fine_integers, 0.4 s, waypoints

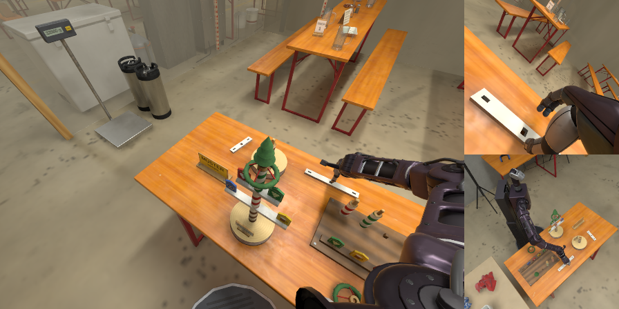R 452 -524 60, -1 0 -100, 67 -74 -1, 44, tips 13 11 104, 20 68 105, 5 68 105, -8 34 55, -18 32 50. Base. Head -13 50. Camera 124 -22 704, 63 -15 -76, -23 -97 0
45207,-52391,5975,-29280,-11288,139,4383,1287,1140,10415,1981,6763,10513,504,6802,10466,-843,3382,5546,-1813,3240,5043,0,0,0,-2338,8664

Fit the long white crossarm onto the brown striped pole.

45027,-52500,1187,-29360,-11288,9,4409,1294,1147,10417,1984,6815,10512,502,6814,10467,-849,3394,5507,-1793,3237,5047,6,5,-3,-2337,8663
